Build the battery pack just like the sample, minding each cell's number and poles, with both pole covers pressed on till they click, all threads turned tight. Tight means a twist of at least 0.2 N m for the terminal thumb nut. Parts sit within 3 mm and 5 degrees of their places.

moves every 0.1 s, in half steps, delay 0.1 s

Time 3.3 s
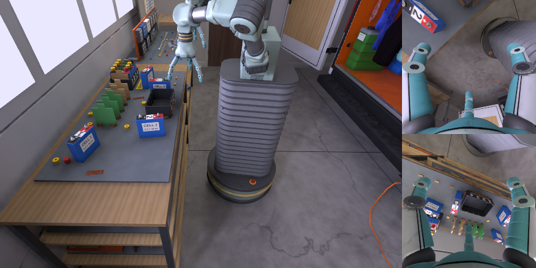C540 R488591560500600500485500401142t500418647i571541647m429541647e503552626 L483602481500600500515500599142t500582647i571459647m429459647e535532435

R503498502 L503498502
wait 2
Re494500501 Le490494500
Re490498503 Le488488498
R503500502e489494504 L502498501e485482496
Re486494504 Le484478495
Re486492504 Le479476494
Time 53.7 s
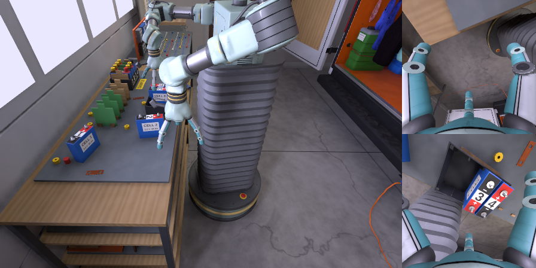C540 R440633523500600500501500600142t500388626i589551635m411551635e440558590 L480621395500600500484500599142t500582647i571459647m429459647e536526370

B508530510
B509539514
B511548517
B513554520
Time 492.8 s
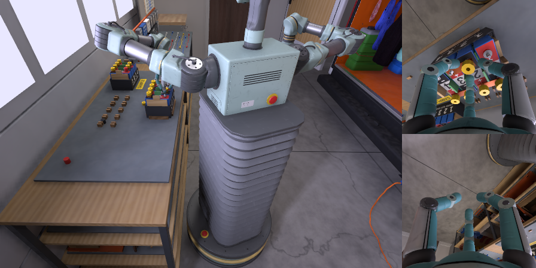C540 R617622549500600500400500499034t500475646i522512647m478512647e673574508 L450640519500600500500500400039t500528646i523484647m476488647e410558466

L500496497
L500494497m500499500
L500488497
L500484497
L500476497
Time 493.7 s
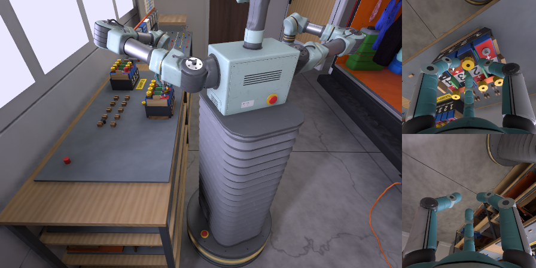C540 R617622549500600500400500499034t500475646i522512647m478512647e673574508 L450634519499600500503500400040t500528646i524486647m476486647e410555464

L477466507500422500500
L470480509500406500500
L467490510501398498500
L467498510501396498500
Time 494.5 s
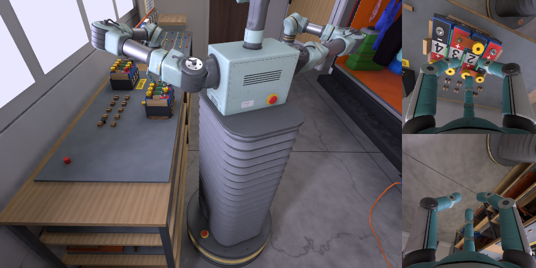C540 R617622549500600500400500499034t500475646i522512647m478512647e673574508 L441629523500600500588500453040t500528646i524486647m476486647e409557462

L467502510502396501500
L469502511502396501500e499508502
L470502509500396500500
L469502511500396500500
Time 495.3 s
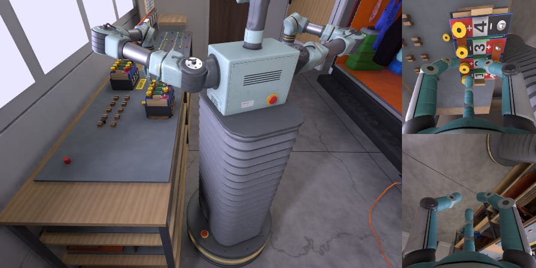C540 R617622549500600500400500499034t500475646i522512647m478512647e673574508 L431631527500600500584501555040t500528646i524486647m476486647e408561461

L469500511501396498500
L470502509501396498500
L469502511500396500500
L469502511500396500500
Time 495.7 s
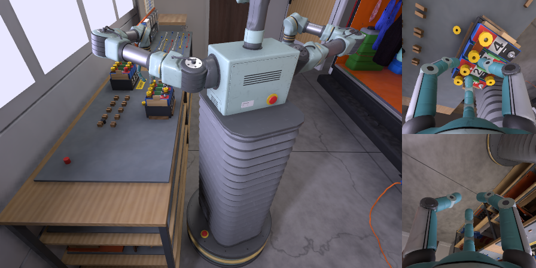C540 R617622549500600500400500499034t500475646i522512647m478512647e673574508 L426631529500600500535500594040t500528646i524486647m476486647e407564461

L468502508500396500500
L470500509500396500500
L467502510502394501500
L469502511500394500500
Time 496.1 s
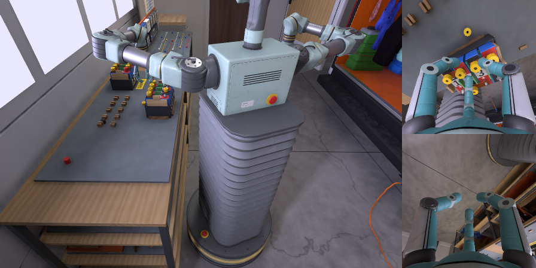C540 R617622549500600500400500499034t500475646i522512647m478512647e673574508 L421632531500600500486500599040t500528646i524486647m476486647e407566462

L469502511500394500500
L469502511500396500500
L469502511500396500500
L469510511502396501500
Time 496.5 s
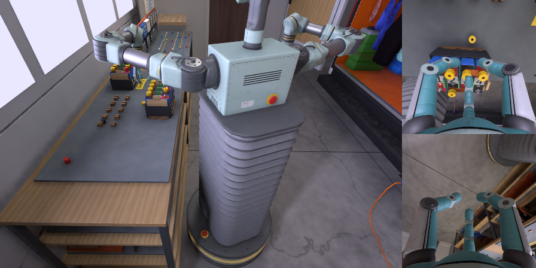C540 R617622549500600500400500499034t500475646i522512647m478512647e673574508 L416632533500600500434500575040t500528646i524486647m476486647e407568463

L470524509500398500500
L474554507500410500500
L478584505500426500500e503550515
L485612503502450501500e503560515
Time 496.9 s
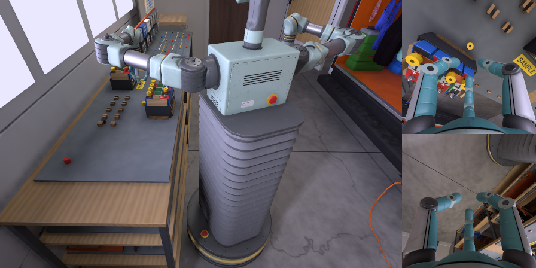C540 R617622549500600500400500499034t500475646i522512647m478512647e673574508 L411639535500600500404500526040t500528646i524486647m476486647e407574465

L492626501
L498616499
L500592497
L500558497
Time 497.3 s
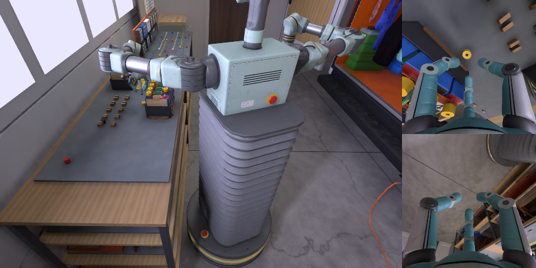C540 R617622549500600500400500499034t500475646i522512647m478512647e673574508 L410656536500600500401500515040t500528646i524486647m476486647e408583466

L500534497500500500500
L501518498
hold
hold
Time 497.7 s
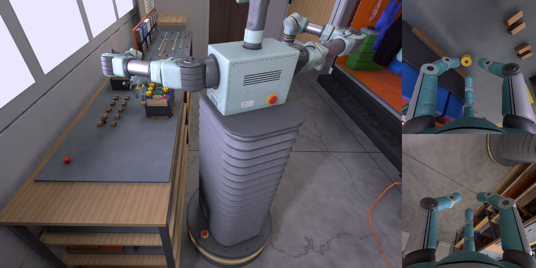C540 R617622549500600500400500499034t500475646i522512647m478512647e673574508 L410663536500600500401500515040t500528646i524486647m476486647e409586467

hold
L500498497
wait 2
L501510496
L502522497
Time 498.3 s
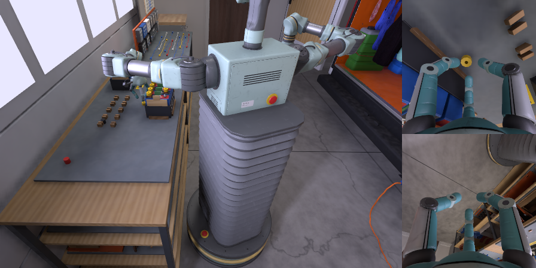C540 R617622549500600500400500499034t500475646i522512647m478512647e673574508 L410663536500600500401500515040t500528646i524486647m476486647e409586467

L502532497
L502536497
L502536497
L502534497
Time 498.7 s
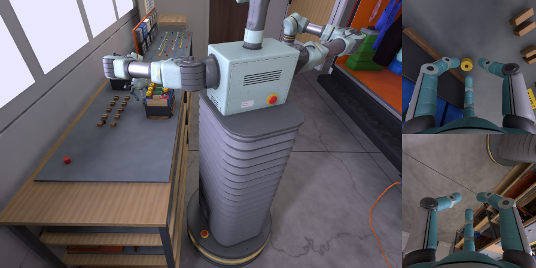C540 R617622549500600500400500499034t500475646i522512647m478512647e673574508 L411669535500600500401500515040t500528646i524486647m476486647e409589468

L501522498
hold
L500502497
hold
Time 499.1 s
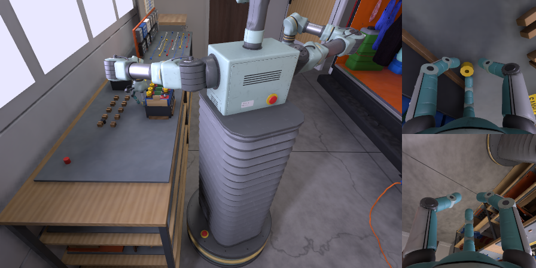C540 R617622549500600500400500499034t500475646i522512647m478512647e673574508 L411672535500600500401500515040t500528646i524486647m476486647e410591468

hold
Lt500496500i495503500m504503500
hold
Lt500496500i495503500m504503500
Lt500496501i495503500m505502500
Lt500496500i495503500m505502500
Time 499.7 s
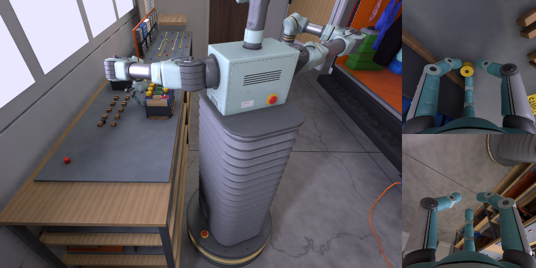C540 R617622549500600500400500499034t500475646i522512647m478512647e673574508 L411672535500600500401500515030t500523646i519488647m480489647e410591468

Lt500495500i495503500m505502500
Lt500494500i500501500m500500499
Li500500499m500499499
Lt500495500
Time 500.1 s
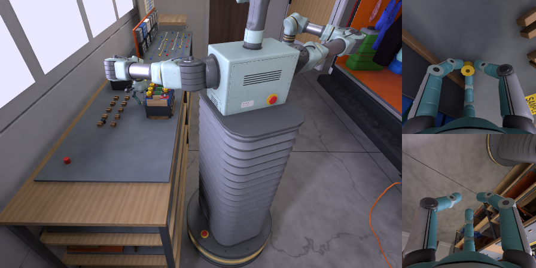C540 R617622549500600500400500499034t500475646i522512647m478512647e673574508 L411672535500600500401500515024t500518647i518490648m481490647e410591468

Lt500495500
Lt500499499i497502499m502501499
Lt500497498i492505497m506504498
Lt500494496i488507494m510507495
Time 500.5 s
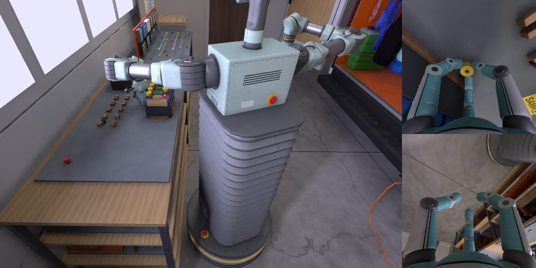C540 R617622549500600500400500499034t500475646i522512647m478512647e673574508 L411672535500600500401500515023t500515647i518490647m481488647e410591468

Lt500493496i489506495m511506495
hold
Lt500493497
hold
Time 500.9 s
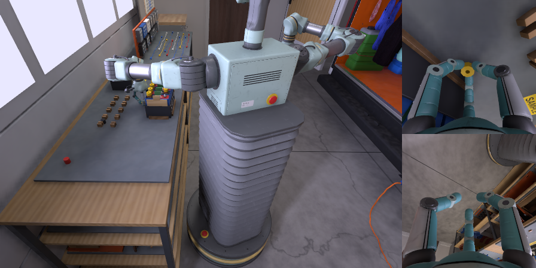C540 R617622549500600500400500499034t500475646i522512647m478512647e673574508 L411672535500600500401500515020t500515646i516491646m482490646e410591468

Li490505495m511506495
Li489505495
hold
hold
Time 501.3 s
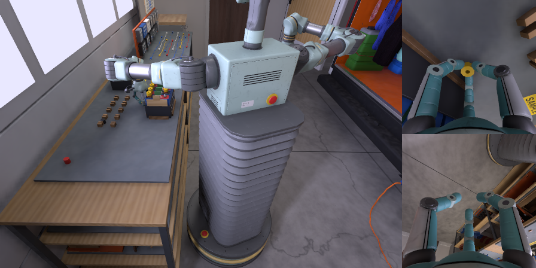C540 R617622549500600500400500499034t500475646i522512647m478512647e673574508 L411672535500600500401500515020t500515646i516491646m481490646e410591468

L500494497
L500490497
L500482497
L500474497
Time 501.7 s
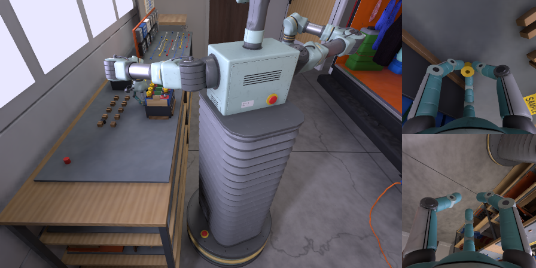C540 R617622549500600500400500499034t500475646i522512647m478512647e673574508 L411672535500600500401500515020t500515646i516491646m481490646e410591468

L500460497
L500440497
L501408498
L504376498
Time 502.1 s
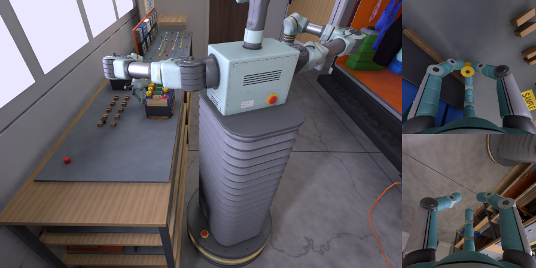C540 R617622549500600500400500499034t500475646i522512647m478512647e673574508 L410665535500600500401500515020t500515646i516491646m481490646e408586467

L510350497500494500500
L525340494500482500500
L556350491500458500500
L590376487500434500500
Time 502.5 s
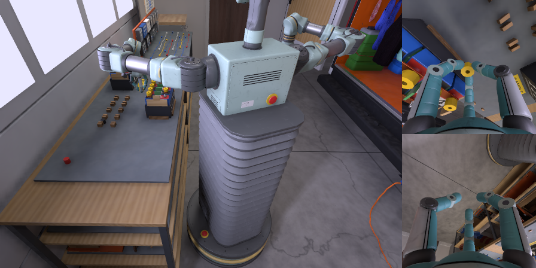C540 R617622549500600500400500499034t500475646i522512647m478512647e673574508 L413643535500600500400500510020t500515646i516491646m481490646e407574465

L616418482500412500500m512505495
L632460482498400499500
L636492480500394497500
L633508480500396497500
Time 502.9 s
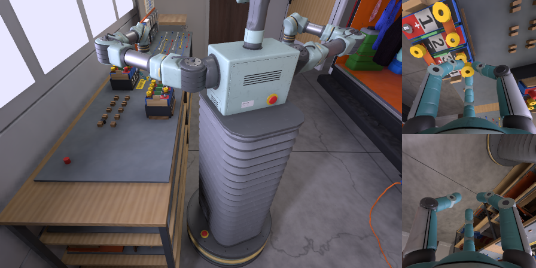C540 R617622549500600500400500499034t500475646i522512647m478512647e673574508 L430630533499600500406499465020t500514646i516491646m482490646e408571467

L615514481501410498500
L591514485501430498500
L554514489500456500500
L528512494
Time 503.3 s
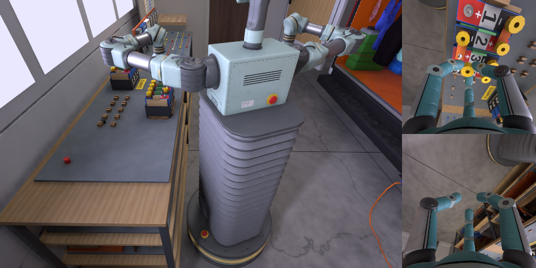C540 R617622549500600500400500499034t500475646i522512647m478512647e673574508 L449633530499600500434500424020t500514646i516491646m482490646e411576471

L508510496
hold
L500504497
L500500497501500498500
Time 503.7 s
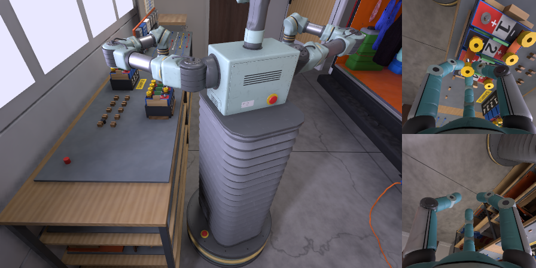C540 R617622549500600500400500499034t500475646i522512647m478512647e673574508 L450634530499600500437500422020t500514646i516491646m482490646e411577472

hold
hold
hold
L500504497
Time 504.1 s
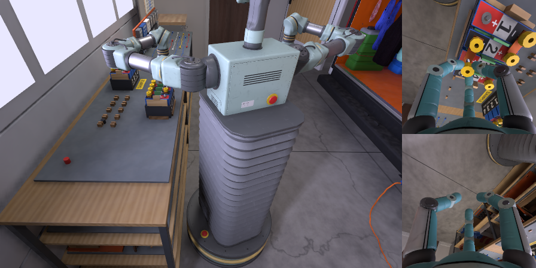C540 R617622549500600500400500499034t500475646i522512647m478512647e673574508 L450634530500600500437500422020t500514646i516491646m482490646e411577472

L500512497
L501514498
L500514497
L500512497t499493497m513506494
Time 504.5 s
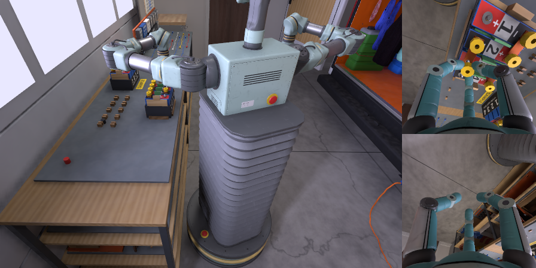C540 R617622549500600500400500499034t500475646i522512647m478512647e673574508 L450637530500600500437500422020t500514646i516491646m482490646e411579472

L498512499
L498512499
L498510499
L500506497
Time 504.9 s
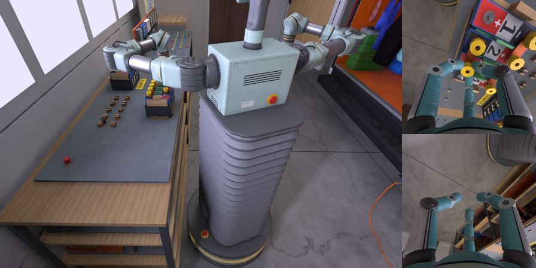C540 R617622549500600500400500499034t500475646i522512647m478512647e673574508 L450639531500600500437500422020t500514646i516491646m482490646e411580472

hold
hold
Re495498506 L498498499500532500500e502486504
L498498499500566500500
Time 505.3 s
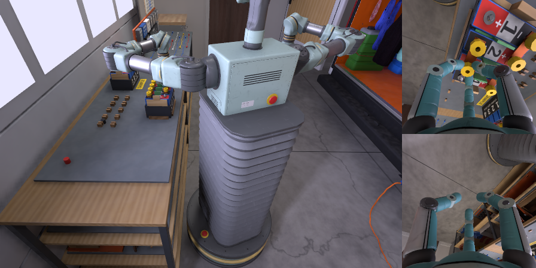C540 R617622549500600500400500499034t500475646i522512647m478512647e673574508 L450639530500600500435500424020t500515646i516491646m482490646e411580472

L497498500500604500500
L497498500500628500500
L496498502500642500500
L498498503500650500500
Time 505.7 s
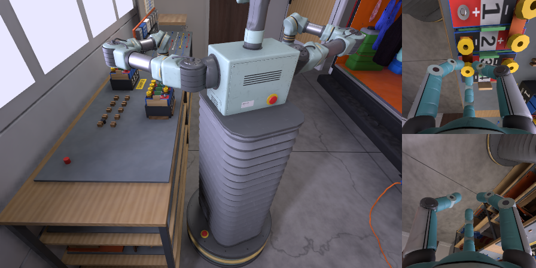C540 R617622549500600500400500499034t500475646i522512647m478512647e673574508 L450639531500600500403500475020t500514646i516490646m482490646e411576472

L499498502500652500500
L500498503500652500500
L500498503500652500500
L502498501500652500500
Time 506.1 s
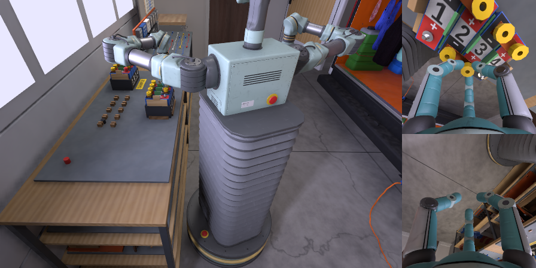C540 R617622549500600500400500499034t500475646i522512647m478512647e673574508 L450639532500600500416500554020t500514646i516490646m482490646e412572473

L502498501502652501500t499493497i490506496
L503498500502652501500
L503498500500652500500
L504498498500652500500
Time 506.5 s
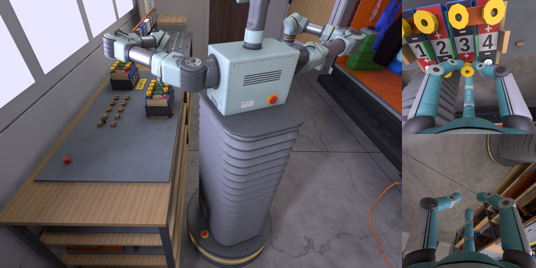C540 R617622549500600500400500499034t500475646i522512647m478512647e673574508 L450639532500600500483500598020t500515646i516491647m482490646e413568474

L504498498500652500500
L502498497500652500500
L504498495500652500500e509474507
L504498495500652500500
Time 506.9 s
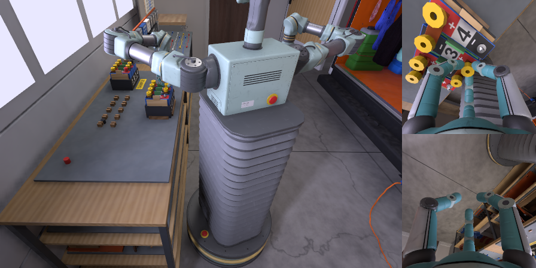C540 R617622549500600500400500499034t500475646i522512647m478512647e673574508 L451639532500600500561500580020t500515646i516491647m482490646e414565474

L502498494500652500500
L501500493500652500500
L501500493500652500500
L501498493500652500500
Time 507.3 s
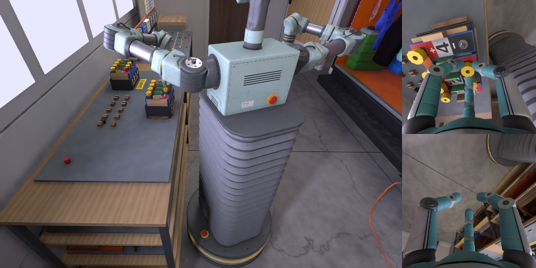C540 R617622549500600500400500499034t500475646i522512647m478512647e673574508 L452639532500600500600500510020t500515646i516491647m482490646e414561474

L498498493500652500500
L498498493500652500500
L497500495500652500500
L497498495500650500500
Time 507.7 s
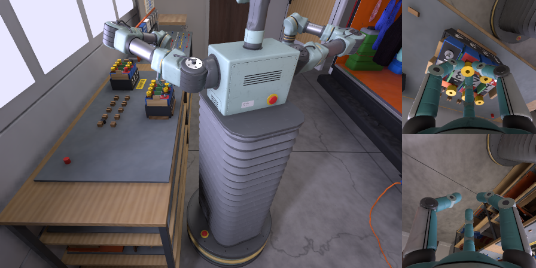C540 R617622549500600500400500499034t500475646i522512647m478512647e673574508 L452639531500600500575500434020t500515646i516491647m482490646e415559474

L497498495500638500500
L495498496500620500500
L495498496500582500500
hold
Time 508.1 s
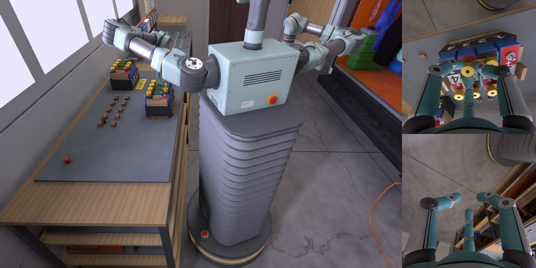C540 R617622549500600500400500499034t500475646i522512647m478512647e673574508 L451639531501600500516500401020t500515646i516491647m482490646e415557474

hold
hold
hold
hold
Lt499497499i495503498m507503497
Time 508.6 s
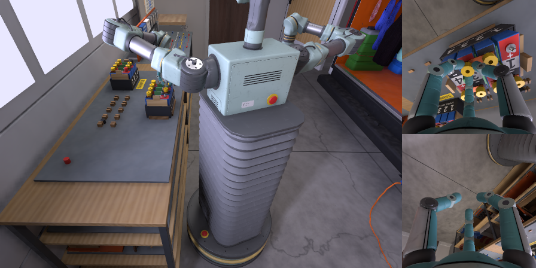C540 R617622549500600500400500499034t500475646i522512647m478512647e673574508 L451639531500600500509500400023t500516647i517491647m481490646e415557474

Lt500499500i499500500m500501500
Lt500501500i501499500m499499500
Lt500503500i502498500m498498500
hold
Lm499499500
Lm500501500
Lm503502500
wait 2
